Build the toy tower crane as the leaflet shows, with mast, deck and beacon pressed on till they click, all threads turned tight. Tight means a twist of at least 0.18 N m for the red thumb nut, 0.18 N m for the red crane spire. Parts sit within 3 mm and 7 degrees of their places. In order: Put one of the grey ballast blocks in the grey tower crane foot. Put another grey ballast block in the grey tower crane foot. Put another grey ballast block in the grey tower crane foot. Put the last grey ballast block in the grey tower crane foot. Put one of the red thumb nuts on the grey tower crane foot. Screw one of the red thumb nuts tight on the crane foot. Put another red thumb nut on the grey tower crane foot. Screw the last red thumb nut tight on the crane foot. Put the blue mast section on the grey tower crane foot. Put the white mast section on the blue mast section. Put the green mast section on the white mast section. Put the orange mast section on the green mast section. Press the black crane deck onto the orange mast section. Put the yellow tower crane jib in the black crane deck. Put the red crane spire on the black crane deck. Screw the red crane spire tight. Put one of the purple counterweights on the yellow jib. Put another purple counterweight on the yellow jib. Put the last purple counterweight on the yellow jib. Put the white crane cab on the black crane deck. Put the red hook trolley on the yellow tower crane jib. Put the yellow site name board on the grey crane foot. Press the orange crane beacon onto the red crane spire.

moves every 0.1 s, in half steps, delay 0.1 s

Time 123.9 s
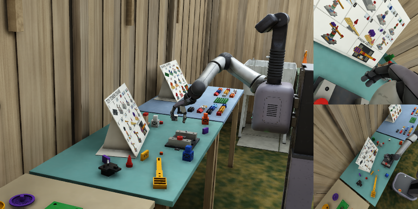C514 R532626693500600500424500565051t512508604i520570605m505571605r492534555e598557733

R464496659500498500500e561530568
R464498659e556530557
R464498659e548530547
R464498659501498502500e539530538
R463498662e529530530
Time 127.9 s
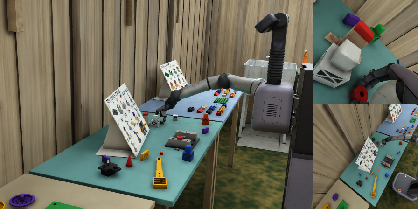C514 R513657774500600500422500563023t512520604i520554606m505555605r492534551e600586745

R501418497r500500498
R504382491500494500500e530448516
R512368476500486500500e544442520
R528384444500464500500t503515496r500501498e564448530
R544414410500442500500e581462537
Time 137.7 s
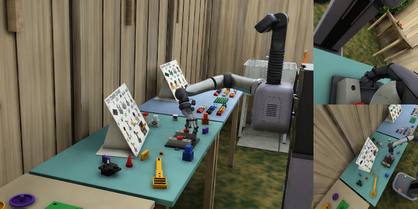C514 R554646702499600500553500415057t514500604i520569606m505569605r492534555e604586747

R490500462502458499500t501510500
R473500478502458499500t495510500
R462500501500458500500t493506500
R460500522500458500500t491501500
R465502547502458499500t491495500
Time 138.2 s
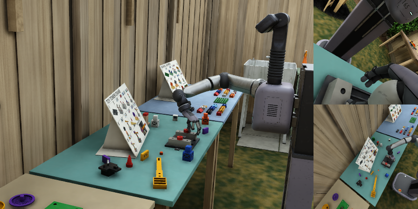C514 R552646697500600500572500431040t519517604i520569606m505569605r492534555e597585742

R474502560502460499500t494490501
R486502552502472499500t498487501
R495500534502484499500t503489501
Rt504494501
Rt503499501
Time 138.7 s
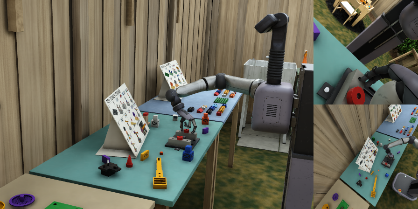C514 R547647706500600499586499449048t509509604i520569606m505569605r492534555e593586738

Rt503502500
R501498497
R501498497500496500500t501503500i500496500m500496500
R499498498500476500500t500505500i500495500m500495500
R497498499500454500500t500505500i500495500m500495500e481504480
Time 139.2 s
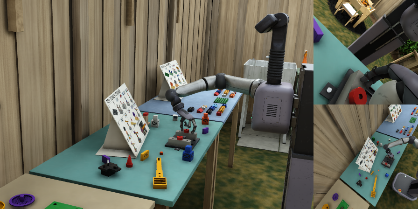C514 R547647706500600499588499453043t513511605i520566606m505566605r492534555e592585738

R496498500500436500500t500505500i500494500m500495500
R496498500502428499500t500504500i500494500m500495500e472486467
R496498500503426501500t500504500i500494500m500495500
R496498500503428501500t500504500i500494500m500494500
R497498499500448500500t500504500i500494500m500495500
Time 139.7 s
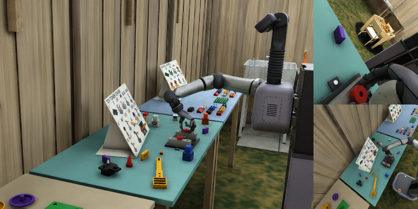C514 R546647707500600500600500492030t513517605i520558606m505560605r492534555e588584733

Rt500504500i500494500m500494500
R499498498t500505500i500498500m500494500
R499498498500500500500t500506499i499495499m500497499
R499498498500512500500t501516495i498490496m499493496r500500498
R499498498500530500500t502526491i497485495m499488494
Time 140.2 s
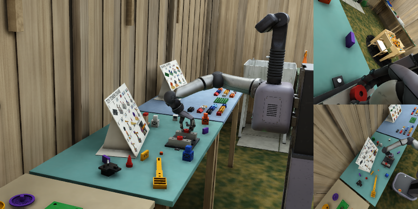C514 R546646707501600500600499508023t513520605i520555606m505556606r492534555e587583731

R499498498501570502500t502524492r500500497
R501498497501610502500i498486495
R501498497501640502500t502525491i498485494m500487494r500500498e548512556
R499498498500654500500r500500498
R499498498499660498500r500500498
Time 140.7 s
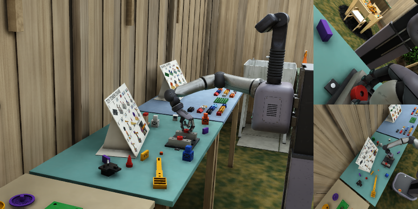C514 R546647707499600501582501443021t512521604i520554605m505555605r492534551e593584738

R499498498499662498500r500500498
R499498498497662499500e609494575
R497498499498662501500r500501498
R497498499498658501500
R497498499499652503500
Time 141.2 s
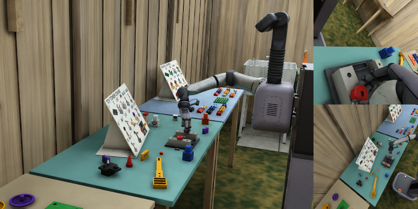C514 R546647707501600502487502401021t512522604i520554605m505556605r492535548e613582752

R497498499497632504500
R499498498497608504500t503525491r500501499e546442506
R499498498497588504500
R500498500498578501500
R500498500498574501500e491418473
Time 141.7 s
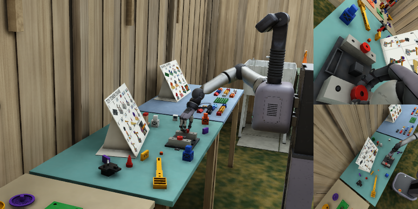C514 R546647707501600501422501438021t512521604i520554605m505555605r492536547e622571753

R500498500498570501500
R500498500500570500500
R500498500500570500500
R500498500501574502500t507525491m499485494
R499498503501594502500
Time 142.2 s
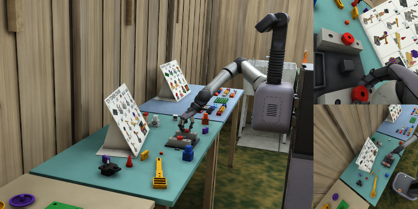C514 R546647706502600500402502480020t509522604i521553605m505556605r492536547e620566751

R499498503501622502500
R499498503501646502500
R501498502502654504500
R502496499504622503500
R502496499504574503500
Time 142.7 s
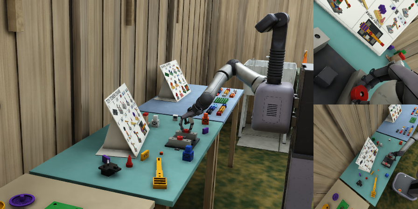C514 R546647707501600499422501563021t511521604i520553605m505555605r492536547e606567745

hold
Rt509526490
hold
hold
R503498501500550500500
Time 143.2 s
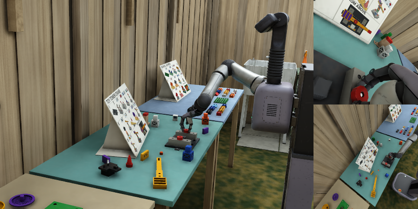C514 R546647707500600500432500573020t509522604i521553605m505556605r492536547e603567743

R503498501500590500500t511526490i497487496e447514462
R504498500500590500500
hold
hold
hold
